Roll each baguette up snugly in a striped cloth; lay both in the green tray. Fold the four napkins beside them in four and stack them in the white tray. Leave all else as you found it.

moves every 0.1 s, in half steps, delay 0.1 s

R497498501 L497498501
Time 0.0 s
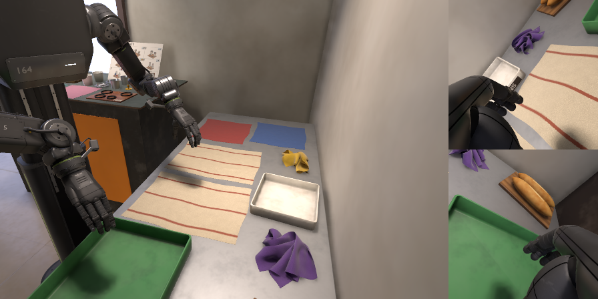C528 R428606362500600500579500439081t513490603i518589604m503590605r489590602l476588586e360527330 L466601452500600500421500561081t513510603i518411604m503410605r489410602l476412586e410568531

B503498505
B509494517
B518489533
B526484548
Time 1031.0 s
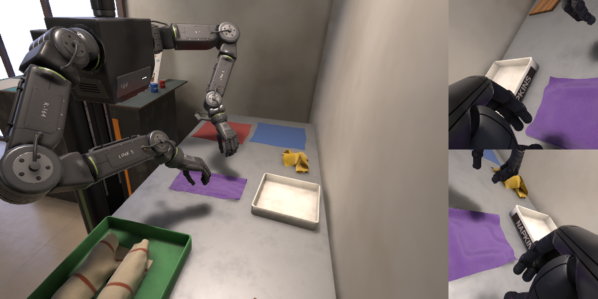C528 R481620418516598506592483534020t513523604i517556606m503556605r489556602l477557591e410567346 L504617461504600494443507582024t513479604i517442605m503442605r489442602l477441592e502520533

hold
hold
R500502504t500498500i500501500m500501500r500502500l500502500 L497502501500498500500t500502500i500499500m500498500r500498500l500498500
R501504510501502503500t500493500i500507500m500507500r500507500l500507500 L494506499499496502500t500507500i500493500m500493500r500492500l500492500e499516506
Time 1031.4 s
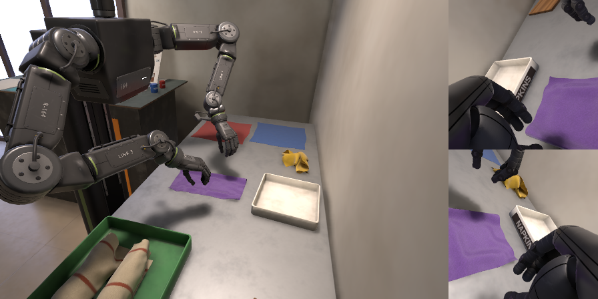C528 R481620418516598506592483534020t513523604i517556606m503556605r489556602l477557591e410567346 L504617461504600494443507582024t513479604i517442605m503442605r489442602l477441592e502520533

R503508518502504504500t500488500i500512500m500512500r500511500l500512500 L490510497498494503500t500511500i500490500m500490500r500489500l500490500e496528511
R508512526503508506500t500489500i500511500r500511500l500510500 L486516496497490505500m500492500l500492500e497534510
R512518535504510509500m500506500l500506500 L481522493496486507500t500505500e494550510
R516522544507512511500 L477528491496482507500e492560514
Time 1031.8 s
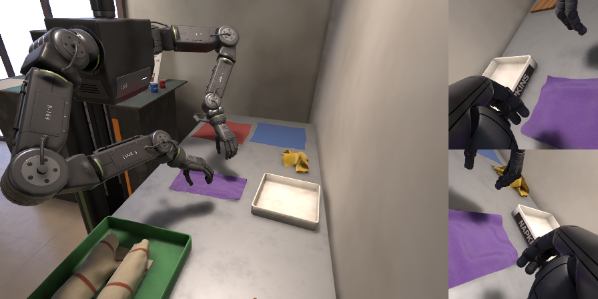C528 R482621421514599507594485531043t513512605i518567606m503567605r489567602l477569592e412570348 L502619461502600493439506579044t512489604i517433605m503432605r489432602l477430592e502524534

R516526551507514511500t500499500 L475532492495480509500e487568518
R517526554508514514500 L472536493495478509500e484574516
R518526552506514513500 L472536493495478509500e482572515
R517526550506514513500 L475534492495478509500e478572513
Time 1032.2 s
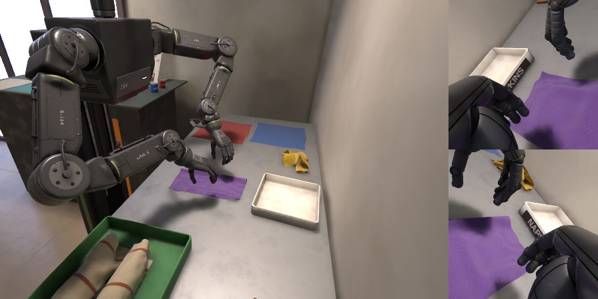C528 R485626429507599510597491523046t512510605i518568606m503568605r489569602l477571592e417576355 L498625459498600491430505572046t512490604i517432605m503432605r489431602l477430592e500534537

R516522544506512510500 L479530492495482509500e480560511
R513518538507510509500 L481524493496484507500e482550508
R507514527505508508500 L484518495497488505500e484538507
R505510519 L488512497e487528506
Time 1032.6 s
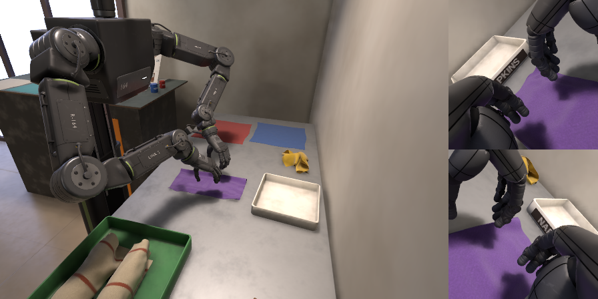C528 R488630436501599513599496516046t512510605i518569606m503568605r489569602l477571592e422582363 L494630458494599488423503564046t512490604i517432605m503432605r489431602l477430592e497545539

L492506498499496502500e492516505
Le496508502
hold
hold
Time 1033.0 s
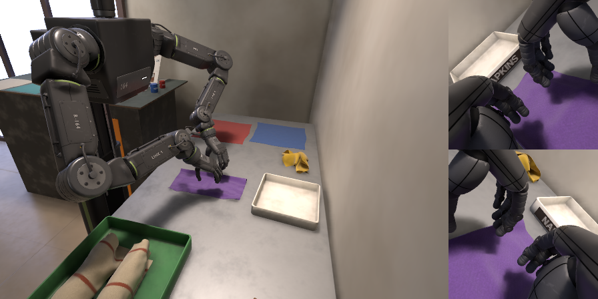C528 R488631438500599514599498515046t512510605i518569606m503568605r489569602l477571592e423583366 L494631457493599488421502562046t512490604i517432605m503432605r489431602l477430592e495548539

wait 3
L498500499
R498500499
hold
hold
R498500499 L498502499
R498502499 L498504499
R498506499 L498506499
R497510501 L497510501
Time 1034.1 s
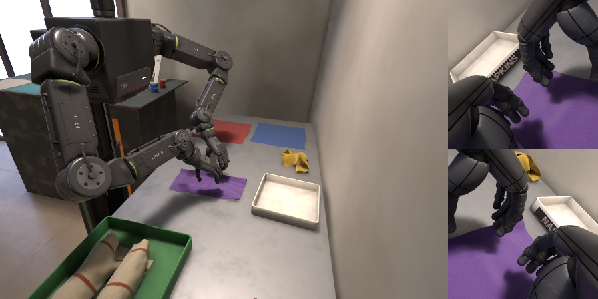C528 R489631438500599514599498515046t512510605i518569606m503568605r489569602l477571592e423583365 L494631457493599488421502561046t512490604i517432605m503432605r489431602l477430592e495549539

R497516501 L497514501
R498520499 L497518501
R498522499 L498522499
R498524499 L498524499
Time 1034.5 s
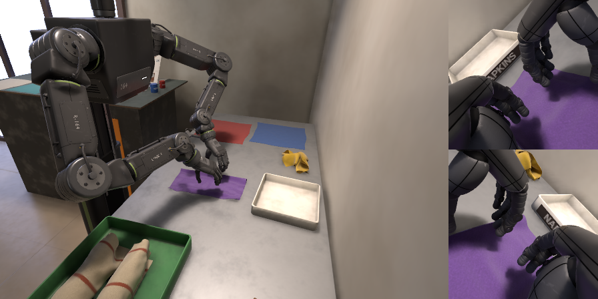C528 R488634438500599514599498515046t512510605i518569606m503568605r489569602l477571592e422584366 L493634457493599487421502562046t512490604i517432605m503432605r489431602l477430592e495550539

R498524499 L498526499
R498524499 L500524500
R498524499 L500524500
R498524499 L498522499
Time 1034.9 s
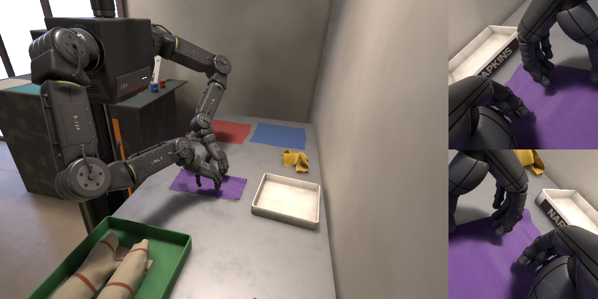C528 R488638438500599514599498515046t512510605i518569606m503568605r489569602l477571592e421585367 L494638457493599487421502562046t512490604i517432605m503432605r489431602l477430592e494553538

R497520501 L498520499
R499516502 L498516499
R500510500 L497512501
R500506500
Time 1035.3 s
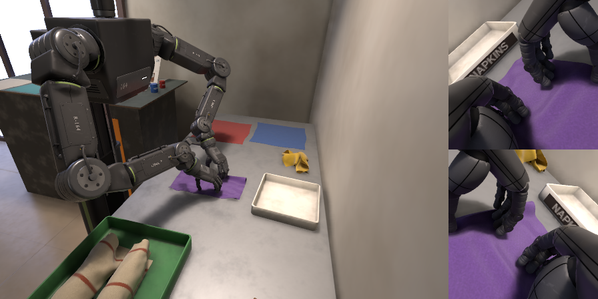C528 R488641438500599514599498515046t512510605i518569606m503568605r489569602l477571592e421585368 L494642457493599488421502562046t512490604i517432605m503432605r489431602l477430592e493556537

R498506499 L499506502
hold
hold
hold
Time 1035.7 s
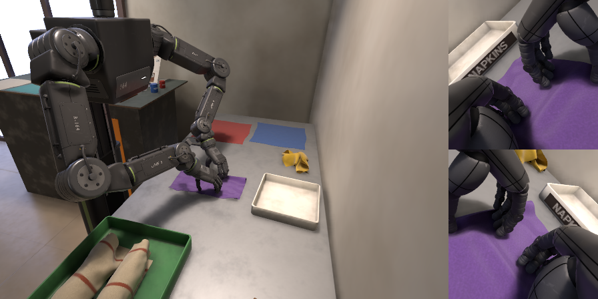C528 R488642438500599514599498515046t512510604i518569606m503568605r489569602l477571592e421586368 L494642457493599488421502562045t513490604i517432605m503432605r489431602l477430592e493556537

Rt500505500i500495500m500495500r500495500l500495500 Lt500494500i500505500m500504500r500505500l500504500
hold
Ri500495500m500495500r500495500l500495500 Li500505500m500504500r500505500l500504500
Rt500505500i500494500m500495500r500495500l500495500 Lt500495500i500505500m500504501r500505500l500504500
Ri500494500r500495500l500495500 Li500505500m500504501r500505500l500504500
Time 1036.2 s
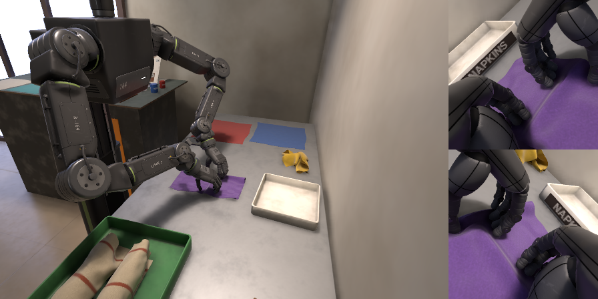C528 R488642438500599514599498515039t513512604i517563606m504564605r489564602l477565592e421586368 L494642457493599488421502562038t513486604i517437605m504435605r489436602l477434592e493556537

R499506497500502500500t500505500i500494500m500496500r500495500l500495500 Lt500496500i500505500m500504500r500505500l500505500
Rt500505500i500494500m500496500r500495500l500495500 Lt499496500i500505500m500505500r500504500l500505500
Rt500505500i500494499m500496500r500495500l500495500 Lt499496500i500505500r500505500l500505500
Rt500505500i500493499m500496500r500494500l500495500 Lt500496500i500505500m499504500l500505500
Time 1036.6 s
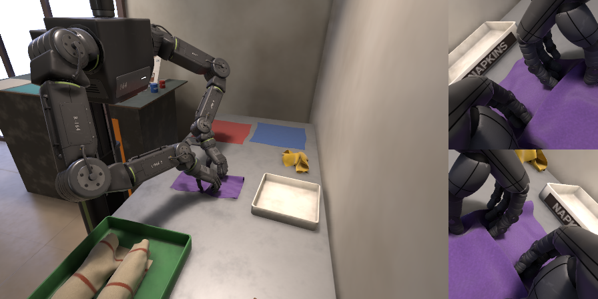C528 R489642438500599514599498514029t513516604i518556606m504560605r489558602l477558592e421586368 L494642457493599487421503562029t513483604i517444605m504439605r489442602l477440592e493556537

Rt500505500i500494500m499496501r500494500l500495500 L499506502t500496500i500505500m499504500r500505500l500505500
Rt499505500m499496500r500494500l500495500 Lt500496500i500506500m499504500r500505500l500506500
Rt499505500i500495500m499495500r500494500l500495500 Lt500495500i500506500m500504501r500505500l500506500
Rt500505500i500494500m500495500r500494500l500495500 Li500506500m500504501r500505500l500506500
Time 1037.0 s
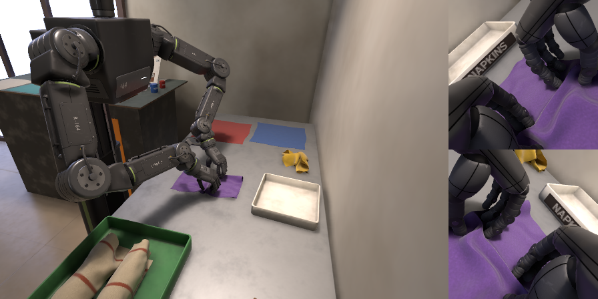C528 R489642438500599514599498514019t513521605i518550606m503556605r489551603l476552592e421586368 L494642456493599487421503562020t513479604i517450606m504443605r489447602l476447592e493556537

Rt500505500i500493500r500494500l501495500 Lt499495500i500507499m500504500r500505500l500506500
Rt500506500i500493499m500496500r500494500l501495500 Lt499495500i500507499m500504500r500505500l501506500
Rt500506500i500492498m500496500r500494499l500495500 Lt499495500i500506499m500504500r500506500l501506500
Rt499507500m500496501r500493499l500495500 Lt500495500i500505499m499504501r500506500l500506500
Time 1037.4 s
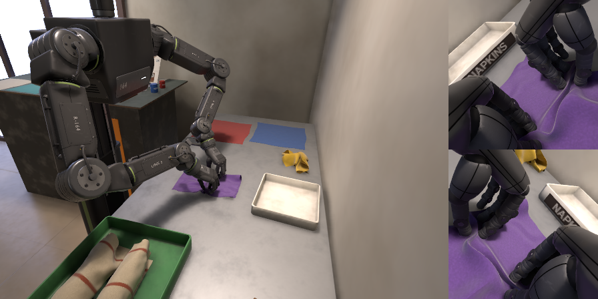C528 R489642438500599514599498514009t513526605i518544606m504551605r489544603l477546592e421586368 L494642456493599487421503562009t513474605i517457606m504448605r489452603l477455592e493556537

R498506496t499507499m500496500r500499499l500495500 Lt500494500i500505499m499504501r500506500
Rt499503499m500495500 Lt500493499m500504500r500506499
Rt500509497i499494498m500498499r501499500 Lt500497499m500505500r500506499
Rt501518494i498490496m500496498r501498500 Lm500505500
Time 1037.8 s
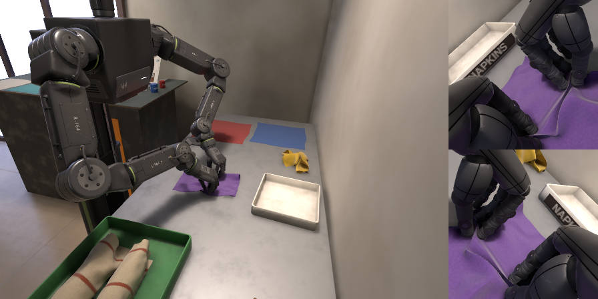C528 R489641438501599515599497514004t513528605i518542605m504548606r489542602l477540592e421586368 L494642456493599487421503562005t513473605i518459605m503452605r489458603l476460592e493556537

Rt502526489i498486493m500494497r501497499 Lt500492498i500501499m500501499r501502499
Rt502527488i498485493r500497499 Lt500482495i499506498m500502499r501502499
Lt502475490i498510495m500504497r501502499
Lt502473488i498513494m500506497
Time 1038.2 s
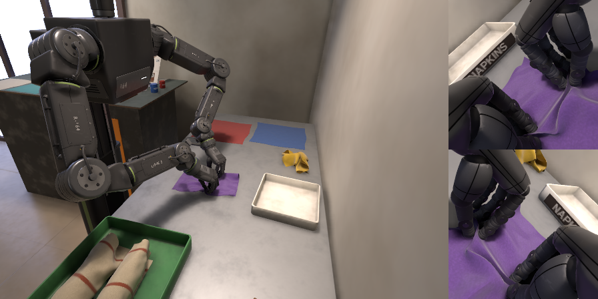C528 R489642438501599515599497514002t513531605i518542606m504548605r490539602l477540592e421586368 L494642456493599487421503562003t513471605i518458605m503454605r490461602l476460592e493556537

Rt502525489r501498499
hold
Lr500502499
hold
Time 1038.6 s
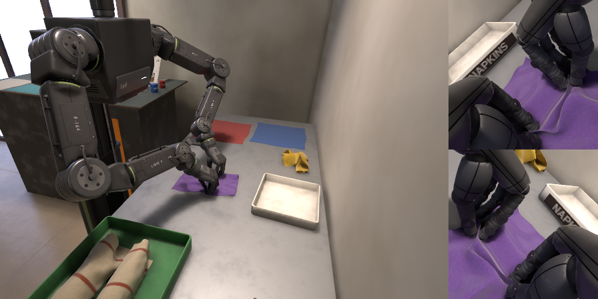C528 R489642438500599515599497514002t513531605i518542606m504548605r490537601l477540592e421586368 L494642456493599487421503562000t514469604i520458605m503457603r490461602l476460592e493556537

hold
hold
hold
Lr501502499
hold
hold
Lr500501499
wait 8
R498504496 L498502503
R498498496 L498498503e505494496
R498490496 L498490503
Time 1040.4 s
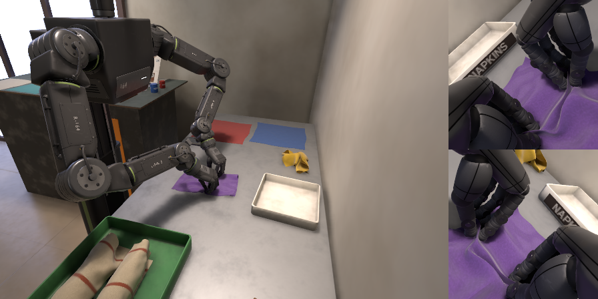C528 R489641438500599515599498514002t514531605i518542606m504548605r490537601l477540592e421586368 L494642456493599487421503562000t514469604i520458605m503457603r490462601l476460592e493556537

R499482497 L499482502
R498470499 L499470502
R498460499 L499460502
R498452499m500496498e511486486 L499452502501500498500
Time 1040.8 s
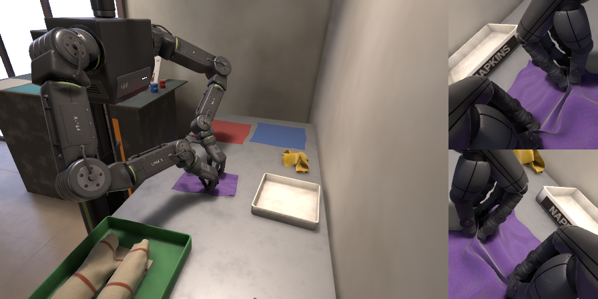C528 R489638438500599514599498514000t514532605i518543606m504546604r490537601l477540592e421585368 L494638457493599487421502561000t514468604i520457606m503457603r490463601l476460592e494554537

R498446499499500497500e514484485 L500446500499500497500
R499440497498500496500 L503440499500502496500
R502436497499502495500 L501436498499502495500e511460509
R502430497499502495500r500501500 L504430498499502495500
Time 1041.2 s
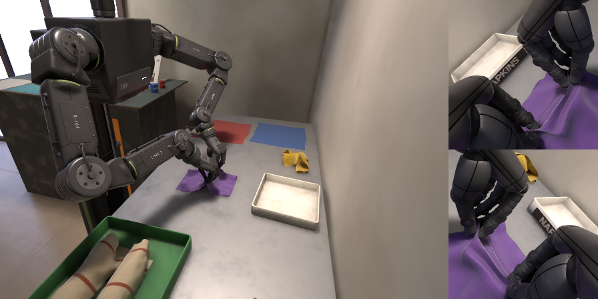C528 R489629438502599514599496514000t514532605i518543606m504545604r490537601l477540592e423583365 L494629456495599487421504562000t514468604i520457606m503457603r490463601l476460592e495549539

R502426497498502492500 L504426498497502494500
R502424497498502492500 L505424496498504492500
R504424498498502492500 L505424496498504492500
R504426498497502494500 L504426498498502492500e507454511
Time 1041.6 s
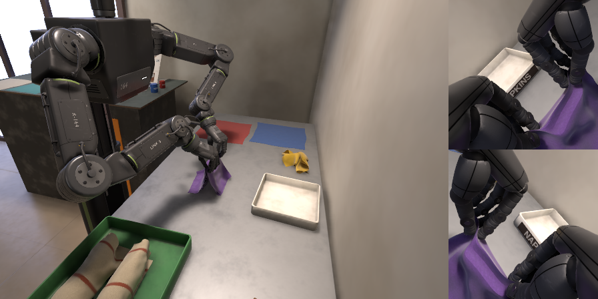C528 R490617437506599513599492512000t513532604i518543606m504545604r491538601l477540592e424581364 L495617456499599486422508563000t514468604i520457606m503457603r490463601l476460592e497542542

R505428496497502494500 L504430498500502493500e506456513
R502436497497502494500 L504438498499502495500e504460505
R502446497499502495500 L504448498499502495500
R499460497 L501460498
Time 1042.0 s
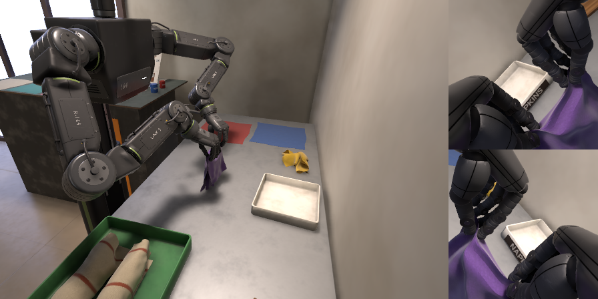C528 R491605437510599511599489511000t513532604i518543606m504545604r490538601l477540592e427580363 L496606455502599485424511563000t514468604i521457606m503457603r490463601l476460592e497535543

R499474497499500497500 L500472500
R498484499 L500484500
hold
hold
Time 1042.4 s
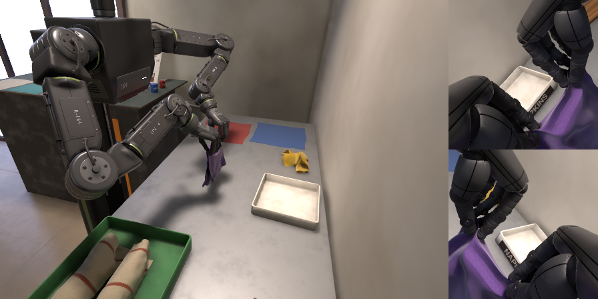C528 R491601436512599511599487511000t513532604i518543606m504545604r490538601l477540592e429579363 L497601455503599484424513564000t514468604i521457606m503457603r490463601l476460592e497532544

hold
hold
L497500501
hold
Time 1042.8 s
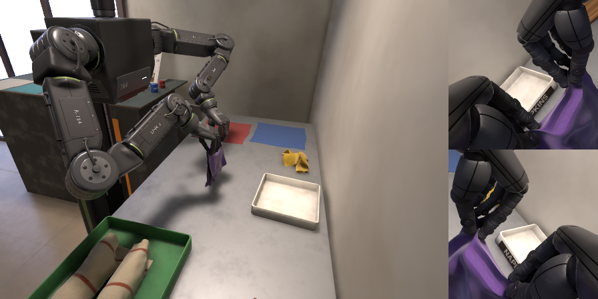C528 R491601436512599511599487511000t513532604i518543606m504545604r490538601l477540592e429578363 L497601455503599484424513564000t514468604i521457606m503457603r490463601l476460592e497532544

hold
hold
hold
hold
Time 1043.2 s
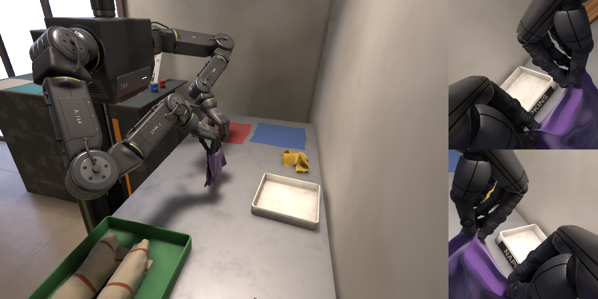C528 R491601436512599511599487511000t513532604i518543606m504545604r490538601l477540592e429578363 L497601455503599484424513564000t514468604i521457606m503457603r490463601l476460592e497532544

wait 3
R504500498 L505500499499500497500
R510500494499502497500 L512498495
R522498490499502495500 L526498492499500495500
R534498485498504492500 L537498489498500492500
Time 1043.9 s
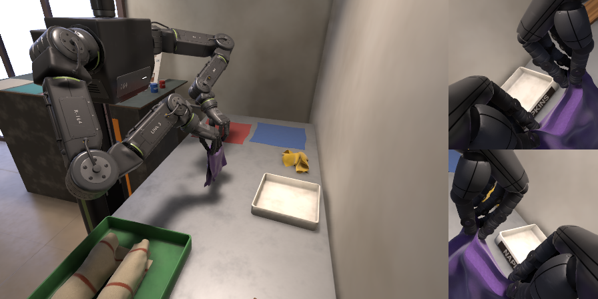C528 R492601436512599511599487511000t513532604i518543606m504545604r490538601l477540592e429578363 L498601455504599484424513564000t514468604i521457606m503457603r490463601l476460592e497532544

R549496480497506489500e516488496 L551496484497500489500
R561496476496506486500 L563496479495500488500
R571494470497508485500 L574494476495500485500e508494482
R575494468496508484500 L580494475493500484500e508496482
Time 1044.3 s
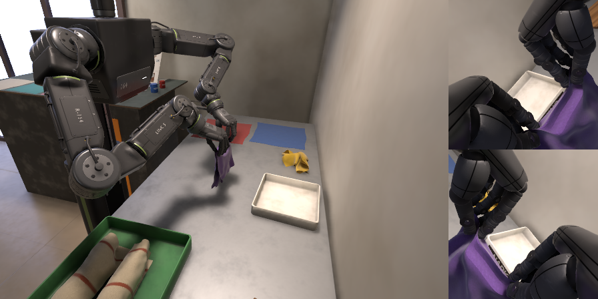C528 R500600433517598509598482508000t513532604i518543606m504545604r490538601l477540592e432577363 L506600452509598483425518563000t514468604i521457606m503457603r490463601l476460592e498532543

R578494467496508484500 L582494474493498484500e508500482
R578494467494508483500 L582494474493498484500e508506479
R578496467496508484500t502524489 L582496474493498484500t501477490e509506477
R579496465494508483500 L582496474494498483500
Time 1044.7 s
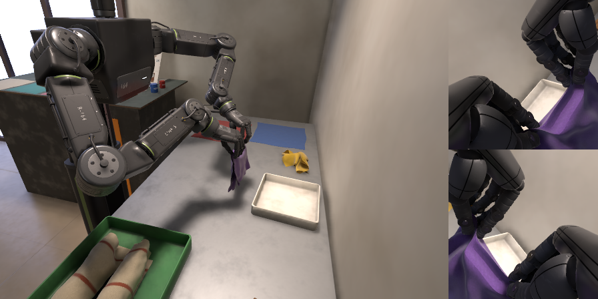C528 R513599428526596506596474505000t513532604i518543606m504545604r490538601l477540592e435576363 L519599447517596479426527562000t514467604i521457606m503456603r490463601l476460592e500531540

R579500465494506483500i497483492 L582498474494500483500
R579502465494506483500 L582502474494500483500
R580504466496504484500 L583506473494500483500t501477489i495516493e508522467
R580506466494504483500t502523489 L583508473494500483500e508524463
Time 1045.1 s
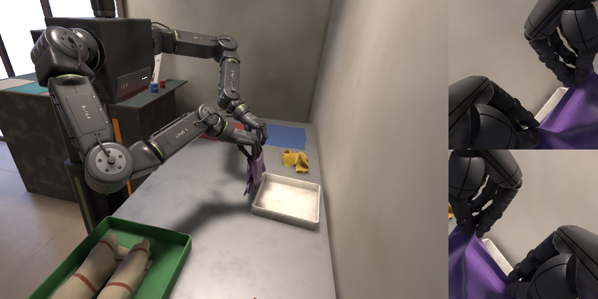C528 R527599423535594502594465502000t514533604i519544606m504545604r490538601l477540592e439575365 L533599443526594476429535561000t515467604i521456606m503456604r490463601l476460592e501533536

R580510466494502483500 L583510473493500484500e507526460
R579510465494502483500 L583510473493500484500
R579510465493502484500 L582512474493500484500
R578512467495502485500 L581512473496500484500
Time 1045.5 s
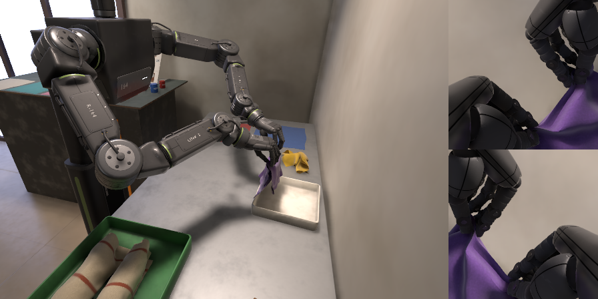C528 R541600418543590499590457502000t514534604i520544606m504545604r490538601l477540592e443574368 L548600437533590472433543560000t514466604i520455606m503456604r490463601l476460592e502537529

R578512467495502485500e535490528 L578512474496500484500
R572510468495502485500 L575510475496500484500
R563508472494500487500 L566508479495500485500
R551506477495500488500 L554508483495500488500
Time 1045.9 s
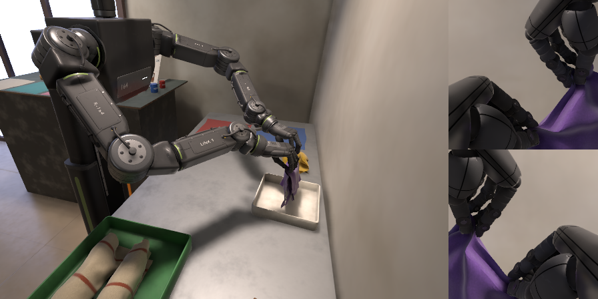C528 R554602413550586496586450502000t514534604i520544606m504545604r490538601l477540592e448573373 L562602432541586470437551559000t514466604i520455606m503456604r490463601l476460592e502543522

R536506482496500491500 L539506488
R524504486 L526506495499500495500e497516473
R512502491 L514502499
hold
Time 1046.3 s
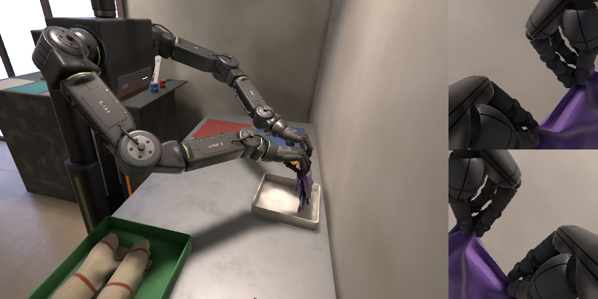C528 R562603410555583494584445503000t514534604i520544606m504545604r490538601l477540592e452572377 L570603429545583468440555558000t514466604i520455606m503456604r490463601l476460592e502548516

hold
hold
hold
hold
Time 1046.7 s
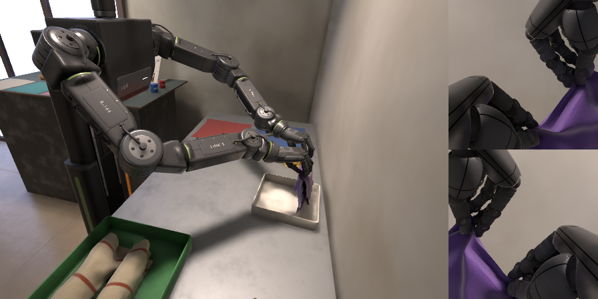C528 R563604410555583494583445503000t514534604i520544606m504545604r490538601l477540592e452572377 L570603429545583467440555558000t514466604i520455606m503456604r490463601l476460592e502548515

hold
hold
hold
hold
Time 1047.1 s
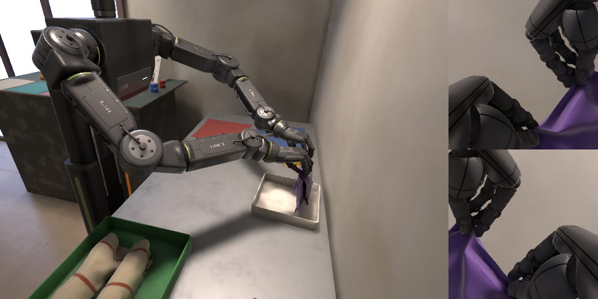C528 R563604410555583494583445503000t514534604i520544606m504545604r490538601l477540592e452572377 L570603429545583467440556558000t514466604i520455606m503456604r490463601l476460592e502548515

hold
hold
hold
hold
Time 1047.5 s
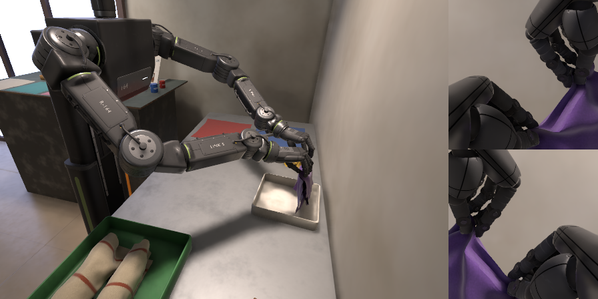C528 R563604410555583494583445503000t514534604i520544606m504545604r490538601l477540592e452572377 L570603429545583467440556558000t514466604i520455606m503456604r490463601l476460592e502548515

R500500496 L502502504
R503502495498500499500 L506502501501500498500
R510506494 L512506500499500497500
R515508495498500496500 L515508497
